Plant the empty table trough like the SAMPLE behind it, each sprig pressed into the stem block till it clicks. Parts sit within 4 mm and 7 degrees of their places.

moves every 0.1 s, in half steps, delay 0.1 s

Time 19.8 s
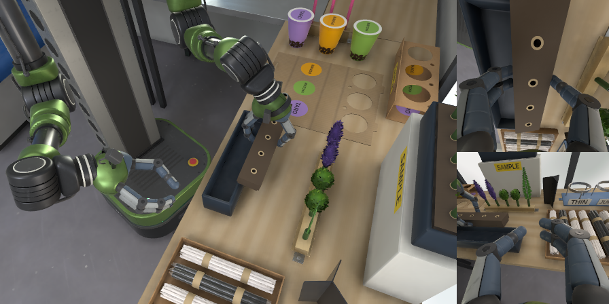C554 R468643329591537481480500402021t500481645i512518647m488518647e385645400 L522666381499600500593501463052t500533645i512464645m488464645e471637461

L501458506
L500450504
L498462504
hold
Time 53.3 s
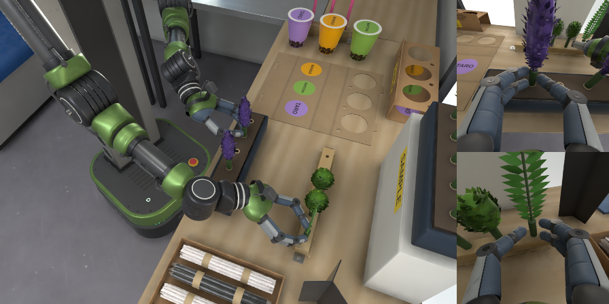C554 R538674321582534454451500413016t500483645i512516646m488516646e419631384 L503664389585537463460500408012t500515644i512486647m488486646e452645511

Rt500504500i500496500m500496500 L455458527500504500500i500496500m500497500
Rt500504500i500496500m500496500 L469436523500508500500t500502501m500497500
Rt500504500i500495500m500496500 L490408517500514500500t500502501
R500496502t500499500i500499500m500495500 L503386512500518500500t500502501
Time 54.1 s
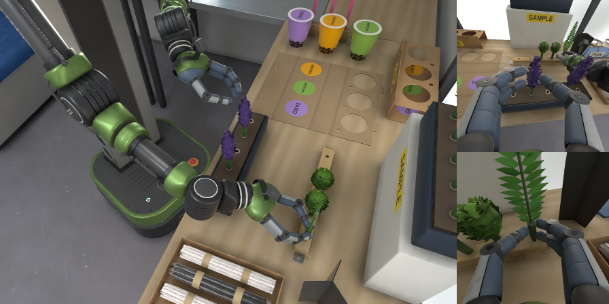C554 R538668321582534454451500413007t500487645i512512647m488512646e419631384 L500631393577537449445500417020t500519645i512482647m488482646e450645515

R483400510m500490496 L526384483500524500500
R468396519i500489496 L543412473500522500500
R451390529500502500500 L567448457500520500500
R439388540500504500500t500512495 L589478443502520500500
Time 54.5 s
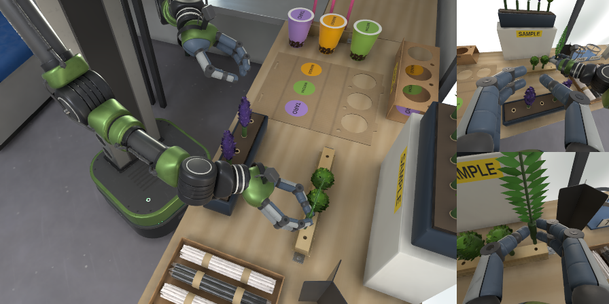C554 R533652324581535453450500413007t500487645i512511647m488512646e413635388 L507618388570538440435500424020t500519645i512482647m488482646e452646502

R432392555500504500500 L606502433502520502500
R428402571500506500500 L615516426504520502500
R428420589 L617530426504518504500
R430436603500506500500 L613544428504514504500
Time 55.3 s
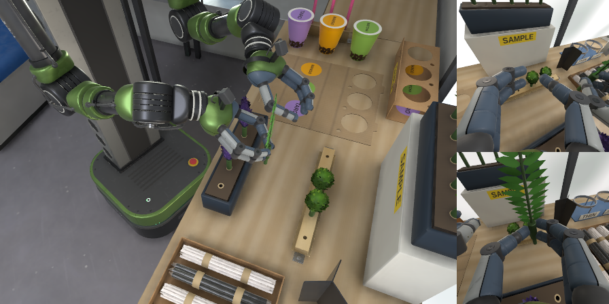C554 R512631354578535449445500416007t500487645i512511647m488512646e392645408 L538636367558542430423500436020t500519645i512482647m488482646e468644479

R439482620 L514640481498506498500
R444496611500504500500 L507644487496506498500
R454522590 L510640483494508495500
R467546567502504500500 L517632476493508493500
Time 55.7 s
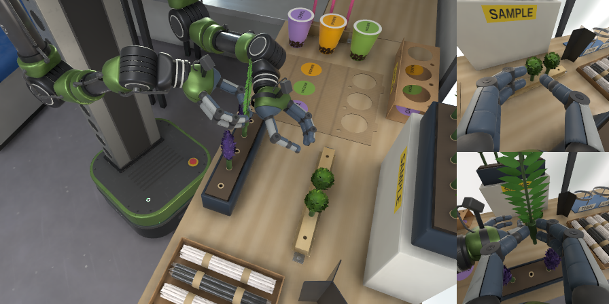C554 R504630370577536447444499417007t500487645i512511647m488512646e379646416 L539656364556540428421500439020t500519645i512482647m488482646e467644481

R479580542 L528610463493506493500
R487604525500504500500 L535586452491502493500
R493614511 L536554450
R495608506500502500500 L529532457
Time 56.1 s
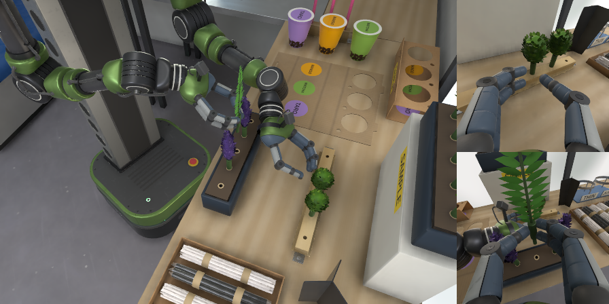C554 R501647375576536446442500419007t500487645i512511647m488512646e370646419 L545672356556534425420500440020t500519645i512482647m488482646e472642475

R496586504500502500500 L519514474
R498562504
R498536502
R498518502 L500498500
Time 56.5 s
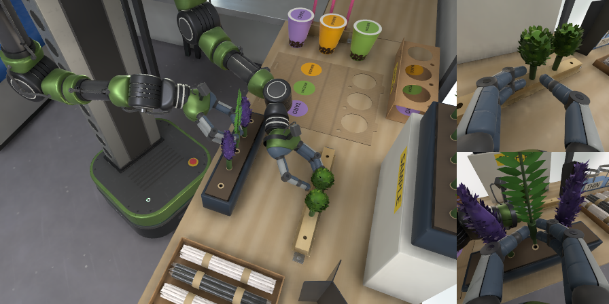C554 R501657376575536445441500419007t500487645i512511647m488512646e367646420 L547674353556534425420500440020t500519645i512482647m488482646e475640472

hold
hold
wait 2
R498504502
R498508502
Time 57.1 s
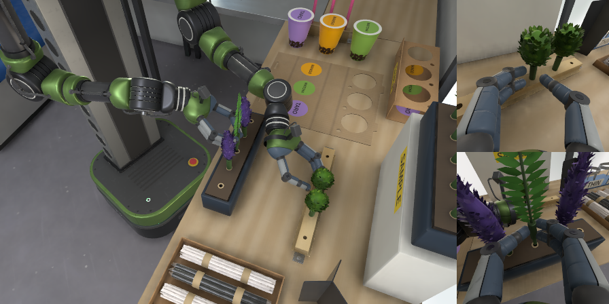C554 R501658375575536445441500419007t500487645i512511647m488512646e367646420 L547674353556534425420500440020t500519645i512482647m488482646e475640471

R500512502
R502512500
R502512500
R500510500
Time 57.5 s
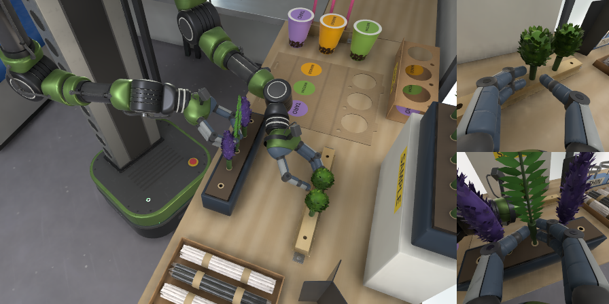C554 R501660376575536445441500419007t500487645i512511647m488512646e367646420 L547674353556534425420500440020t500519645i512482647m488482646e475640471

Rt500511495i500489494
R498504502
hold
R498500502
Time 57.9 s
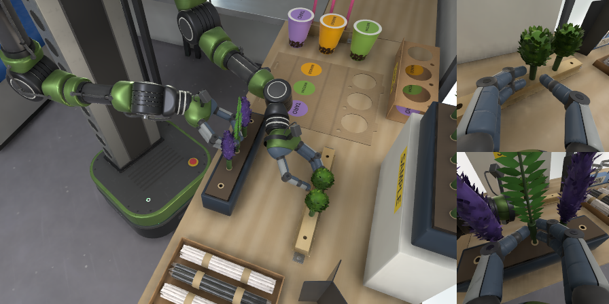C554 R501661375575536445441500419007t500487645i512511646m488511646e367646420 L547674353556534425420500440020t500519645i512482647m488482646e475640471

hold
hold
R498502500500494500500t500519491i500483493m500485493
R498504500500488500500t500526486i500478490m500479490
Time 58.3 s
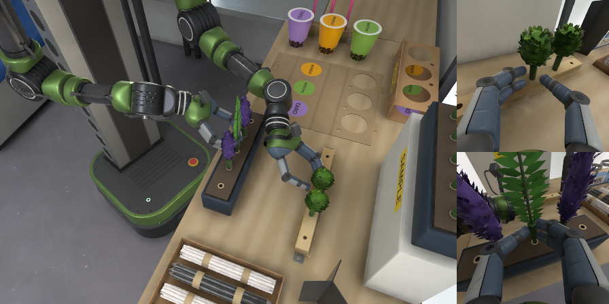C554 R501661375575536445441500419007t500487644i512511646m488511646e367646420 L547674353556534425420500440020t500519645i512482647m488482646e475640471

R498506498500482500500t500526485i500477489m500478489
R498506500500482500500
R498510500500486500500t500525486i500477488
R498512500
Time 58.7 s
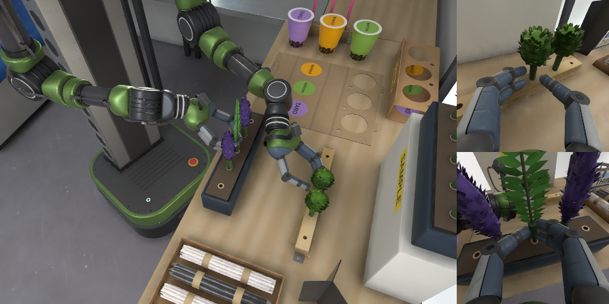C554 R501662375580536452449500414005t500489644i512511646m488511646e368646421 L547674353556534425420500440020t500519645i512482647m488482646e475640471

R498510502
hold
hold
hold
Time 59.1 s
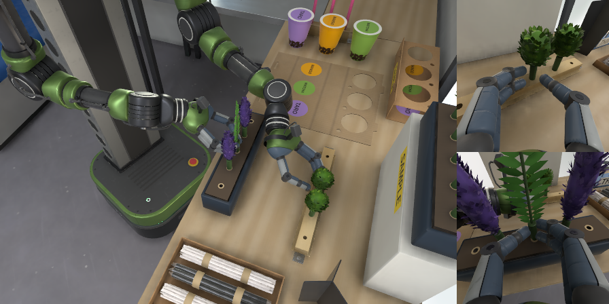C554 R501664375581536454451500413005t500488644i512511646m488511646e368646421 L547674353556534425420500440020t500519645i512482647m488482646e475640471

hold
R500506502
R498514502
R498522500
R498524500
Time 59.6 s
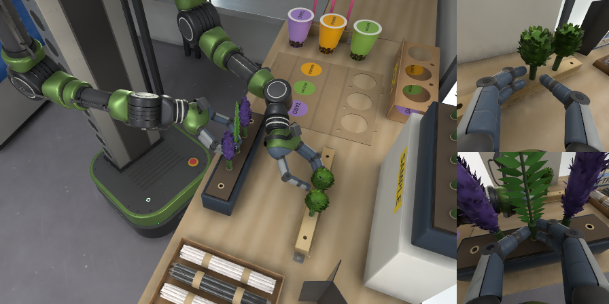C554 R501665375581536454450500413005t500489644i512511646m488511646e368646421 L547674353556534425420500440020t500519645i512482647m488482646e475640471

R498526502
R498528502
Rt500526485i500478489m500479490
hold
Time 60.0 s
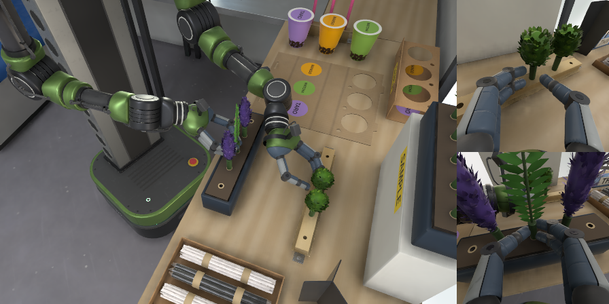C554 R501666375581534453450500413005t500489644i512511646m488511645e368646421 L547674353556534425420500440020t500519645i512482647m488482646e475640471

hold
R498512502t500524487i500479490m500481491 L507502491
R498500502t500517492i500485494m500486494 L512504483
R500498502t500506497i500495498m500495498 L517504478
R498498502t500499500i500501500m500501500 L514504479t500496500i500505499m500504500
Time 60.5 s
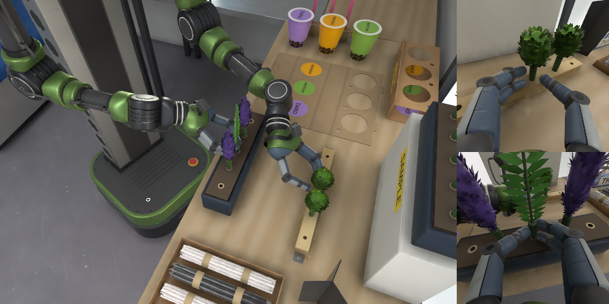C554 R501665375581536454450500413006t500488644i512512646m488511646e368646421 L548674351556534425420500440020t500519645i512482647m488482646e477639469

R489496507t500498500i500502500m500502500 L510498485i500506499m500505500
R479494512t500497500i500503500m500503500 L505498492t500495500i500506500
R461488522i500503500m500503500 Lt500495500i500505500m500505500
R447484522 Lt500496500i500504500m500505500
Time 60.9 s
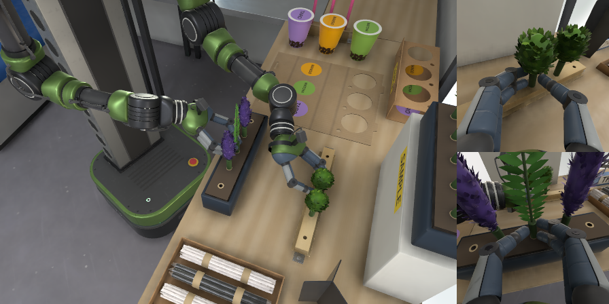C554 R499665376581536454451500413012t500485644i512515646m488513646e366645422 L550675349556534425420500440011t500515645i512487647m488486647e479638467

R443484506500498500500t500498500i500503500m500503500 Lt500501500i500501500m500505500
R446484480500496500500t500497501m500503501 L500496502t500497499i500503499m500502499
R452486442500492498500t500497501i500502500 L500484500t500491496i500507497m500505497
R455488413500490498500 L500466500t500486494i500510496m500508496
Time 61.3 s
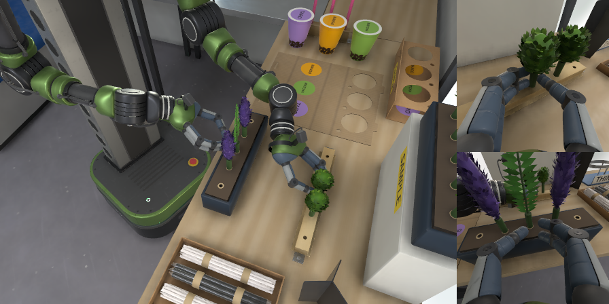C554 R491662376581537455452500412017t500483644i512517646m488517646e361644427 L550674349556534425420500440009t500515646i512488647m488488647e479638467

R456488387500490498500t500498501m500501500 L498440502t500486494i500511496m500510496
R456488372498490500500m500501500 L496418504i500511496
R458486367498490500500 L488404515m500510496
R466488368498488500500 L479396528
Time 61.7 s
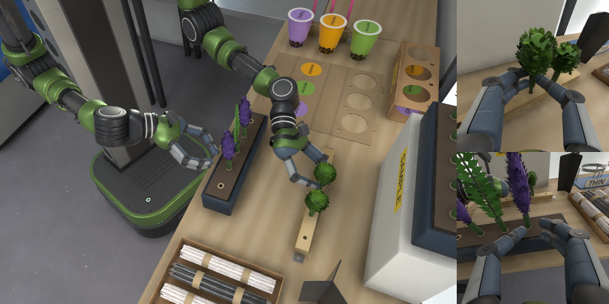C554 R484661358584536460457500410020t500481645i512518646m488518647e370646425 L550665349556534425420500440006t500512644i512489647m488489646e477639469

R489488380500490500500 L467392543
R517490397500490500500 L460388556500498500500
R557496420500490500500 L450394569500496500500
R591500440500490500500 L443402580500494500500
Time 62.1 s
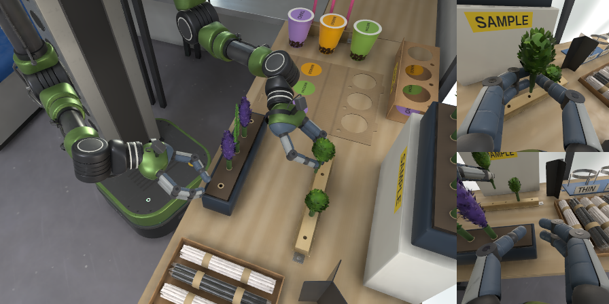C554 R483659339587535466463500407021t500481646i512518647m488518647e382646412 L545648356556535425420500440005t500512644i512489646m488489646e472642475

R619510463500490500500 L434418589
R632518484498490500500 L427432597500494500500
R636530507498488500500 L422448604
R636538523500488500500 L420460608500494500500
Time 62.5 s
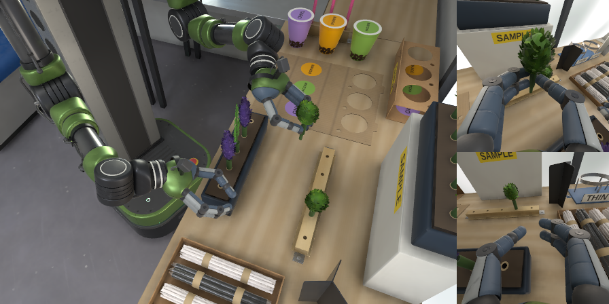C554 R505662333589535471470500405021t500481646i512518647m488518647e394643399 L533634372559535427422500437005t500511644i512489646m488489646e463645486

R634544529500488498500 L417468612
R632546525500488498500 L418474610500496500500
R623544513 L422484602500496500500
R610538502 L429498593500496500500
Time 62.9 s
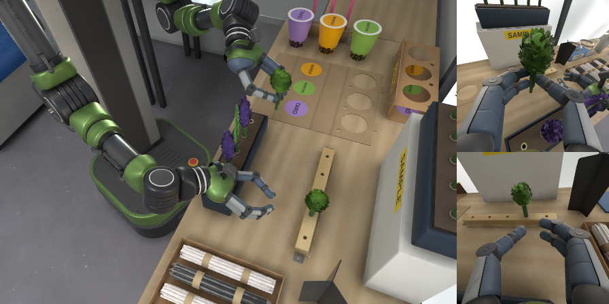C554 R524669336591534477475500403021t500481646i512518647m488518647e408638390 L521630388560535428423500436005t500511644i512490646m488489646e450646502

R587530497 L444524574500496500500
R561520495 L456550556500496500500
R535512496 L472582535502496500500
L484604520502496500500
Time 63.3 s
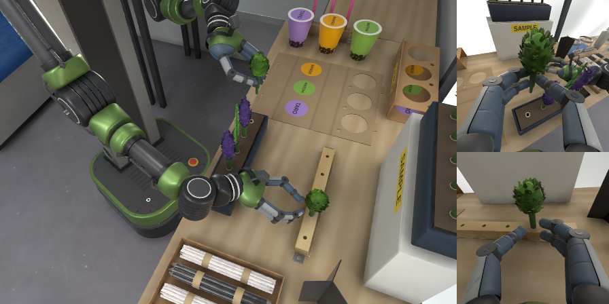C554 R538673336591534478477500403021t500481646i512518647m488518647e419631384 L513634399562536430425500434005t500511644i512490646m488489646e440644515

L493612509
L495606506500496500500
L498584504
L498560502
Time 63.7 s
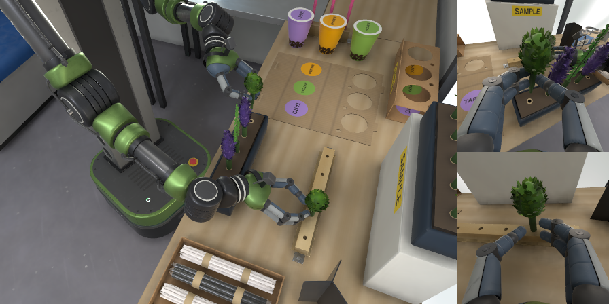C554 R539674336591534478477500403021t500481646i512518647m488518647e420630383 L511651401563536431426500432005t500511644i512489646m488489646e437642519

L498534502
hold
L498506502
hold
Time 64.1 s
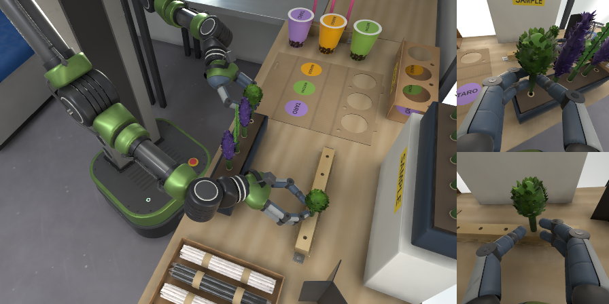C554 R539674336591534478477500403021t500481646i512518647m488518647e420630383 L511657401564536432427500432006t500512644i512489647m488488646e436642520

hold
Lt500489496i500511495
L498502502
L496508502
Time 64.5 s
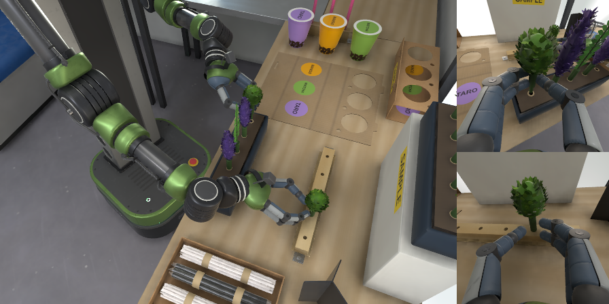C554 R539674336591534478477500403021t500481646i512518646m488518647e420630383 L511657401564536432427500432007t500512645i512489647m488488646e436642520

L496512502
L498514500
L500512500
L500512500
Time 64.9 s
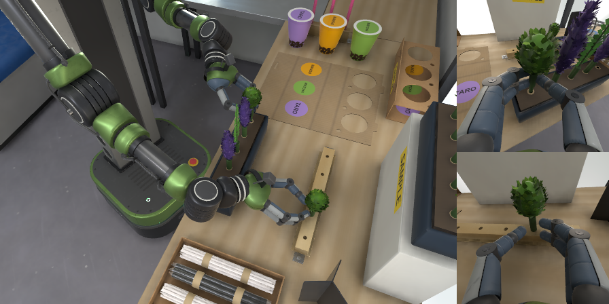C554 R539674336591534478476500403021t500481646i512518647m488518647e420630383 L511660401563536432427500432007t500513645i512489647m488488646e436642520

L500508500
hold
hold
L498500502
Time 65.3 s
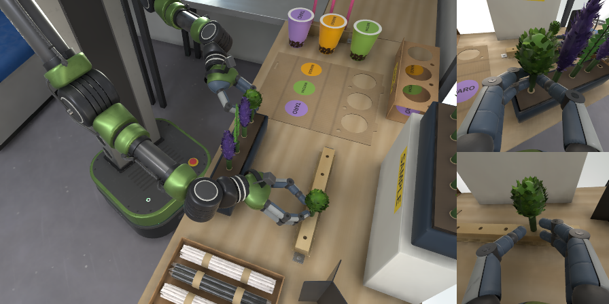C554 R539674336591534478477500403021t500481646i512518646m488518647e420630383 L511661401564536432427500432007t500513645i512489647m488488646e437642520

hold
hold
L498510502t500481490i500517492m500516492
L498522502t500474485i500522488m500522489
L498528502i500523488
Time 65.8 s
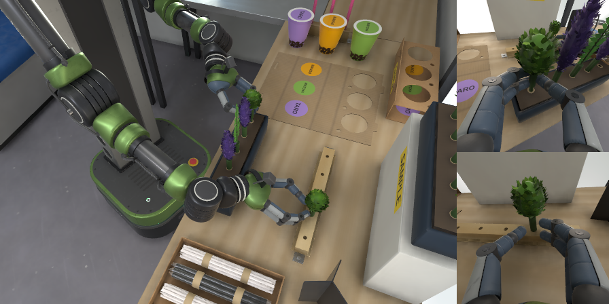C554 R539674336591534478477500403021t500481646i512518647m488518647e420630383 L511662401564536432427500432006t500512645i512489646m488489646e436642520

L498528500t500474485m500522489
L500524500
L500524500
L498524502
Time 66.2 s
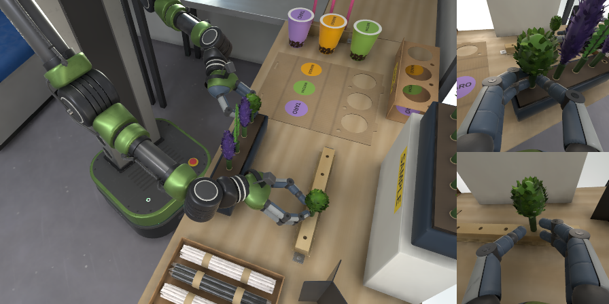C554 R539674336591534478477500403021t500481646i512518647m488518647e420630383 L511665401564536432427500432005t500511644i512489646m488489646e437642520

L498526502
hold
hold
hold
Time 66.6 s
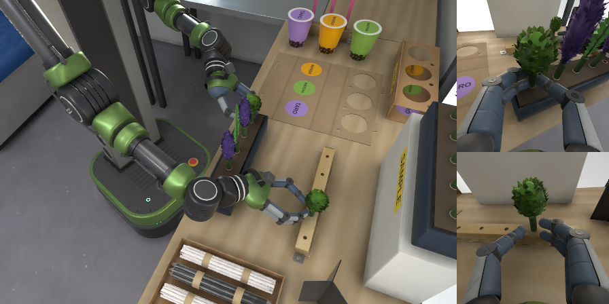C554 R539674336591534478477500403021t500481646i512518647m488518647e420630383 L511666401564534431427500432005t500511644i512489646m488489646e437642520

R510502497 L498512502t500476487i500521490m500520491
R519502496 L498500502t500483491i500515493m500514494
R527502495 L498498502t500494497i500505498m500505498
R525500495t500504500i500496500m500496500 L498496502t500501500i500499500m500499500
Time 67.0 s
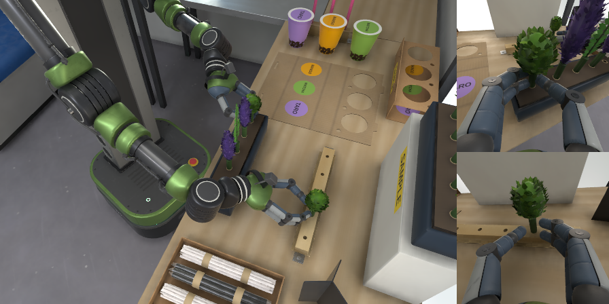C554 R541674335591534478477500403021t500481646i512518647m488518647e422628381 L511665401564536432427500432006t500512644i512489646m488488646e437642520

R519498496t500505500i500495500m500495500 L493496507t500502500i500498500m500498500
Rt500505500m500495500 L486494515t500503500i500497500m500497500
Rt500505500i500495500m500495500 L473488529t500503500i500497500m500497500
R500498500t500505500i500495500m500495500 L463480542m500497500
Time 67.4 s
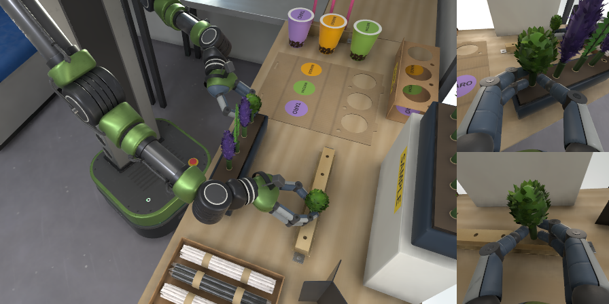C554 R544675334591534478477500403011t500486646i512514647m488513647e425626380 L510665403563536432427500432012t500515644i512485647m488486646e435641522

Rt500501500i500495500m500495500 L466470551i500497500
R500496500t500505497i500497498m500496498 L478458552t500502501i500497500m500498501
R500482502t500510495i500493496m500493496 L499440550500500502500t500502501
R500464502t500515493i500491495m500490495 L515424550502498502500t500503501m500498500
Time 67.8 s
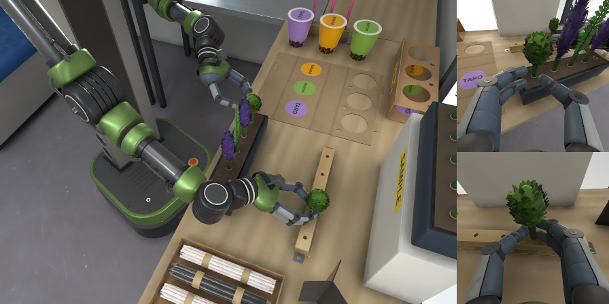C554 R544674334591534478476500403008t500487645i512512646m488512647e425626380 L506659411563536432427500432018t500517645i512482647m488483647e429638528

R498438502 L525418547m500499500
R494416501 L527422543
R481400506t500512495 L522436535500498500500
R465394510 L517454526
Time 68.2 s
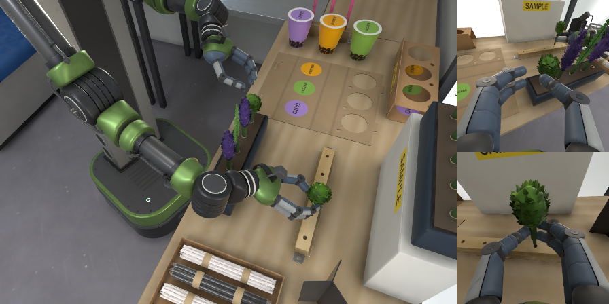C554 R543662334591534478477500403006t500489644i512511646m488512646e421629383 L510646418564538432427500431020t500519645i512482647m488482647e423637524

R446392514500502500500 L510472515
R430388518
R415392523500504500500 L500494504
R402400528500504500500
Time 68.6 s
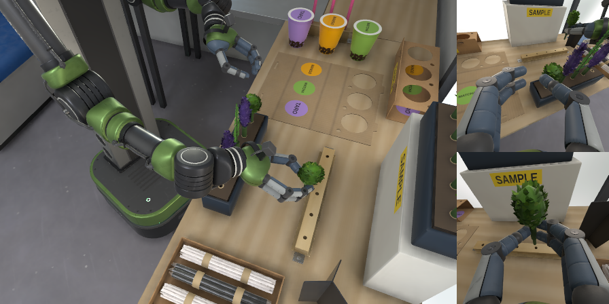C554 R532643337591535477475500403005t500489644i512511646m488511646e413635388 L511643420564537433427500431020t500519645i512482647m488482647e422637523

R392416532500506500500
R381430535500506500500
R375446539500506500500
R373456540
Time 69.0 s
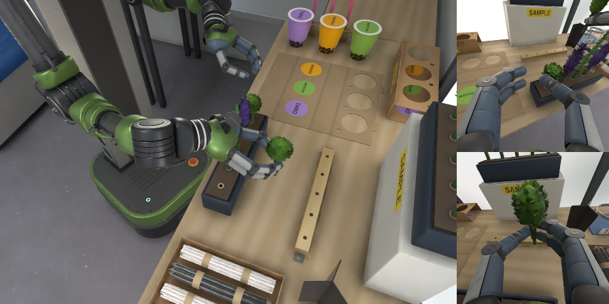C554 R513632343590535474472500404005t500489644i512511646m488511646e401641396 L511643420564537433428500431020t500519645i512482647m488482647e422637523

R377472541500504500500
R387488536500504500500
R408516530500504500500
R431544523
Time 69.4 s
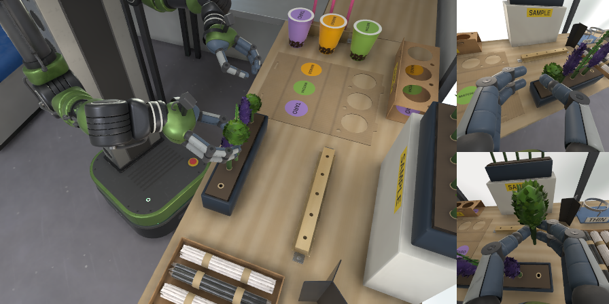C554 R495631348589536472470500405005t500489644i512511646m488511646e389645405 L511643420564537433428500431020t500519645i512482647m488482647e422637523

R456578515500504502500
R475602509500504502500
R487612505
R494608503500504500500
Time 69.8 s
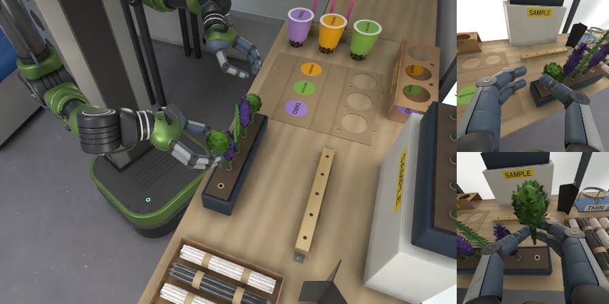C554 R491647349588536470468500405005t500489644i512511646m488511646e382646413 L511643420564537433428500431020t500519645i512482647m488482647e422637523

R496586502
R498564502
R498536502
hold
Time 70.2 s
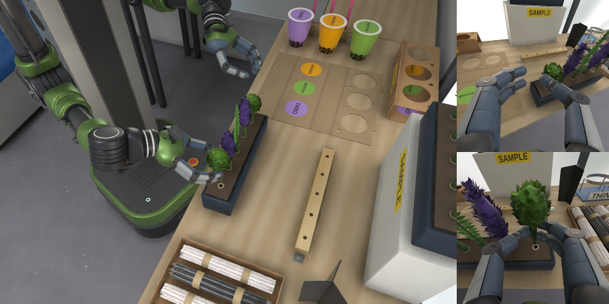C554 R491657349588536469467500406006t500489644i512512646m488512646e380646415 L511643420564537433428500431020t500519645i512482647m488482647e422637523

hold
Rt500510495i500490496m500489495
hold
hold
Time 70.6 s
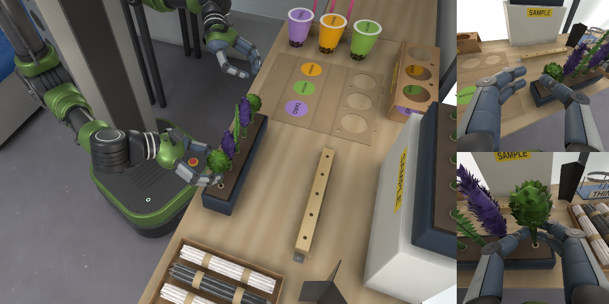C554 R491657350588536469467500406007t500488644i512512646m488512646e380646415 L511643420564537433428500431020t500519645i512482647m488482647e422637523

R498504500
R496510500
R498514500
R500512500
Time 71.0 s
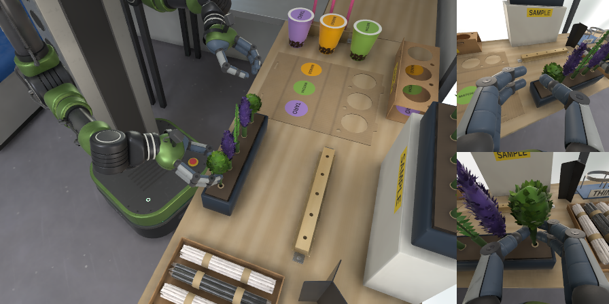C554 R491659349588536469467500406007t500488644i512512646m488512646e380646415 L511643420564537433428500431020t500519645i512482647m488482647e422637523

R500510500
R498510500
R498508502
hold
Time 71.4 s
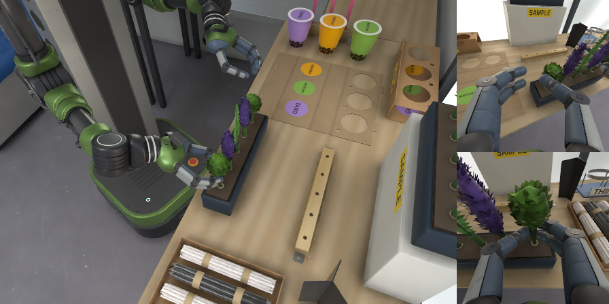C554 R491661349588536469467500406007t500488644i512512646m488512646e380646415 L511643420564537433428500431020t500519645i512482647m488482647e422637523

hold
hold
hold
R498510502
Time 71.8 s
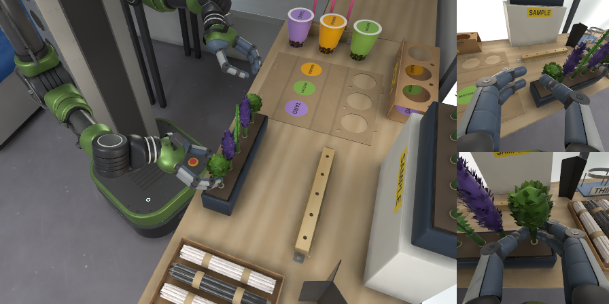C554 R491661349588536469467500406007t500488644i512512646m488512646e380646415 L511643420564537433428500431020t500519645i512482647m488482647e422637523

R498520502t500518492i500484494m500484493
R498526500t500525486i500479490m500478489
R498526500t500526486i500478490
R498526500m500478489
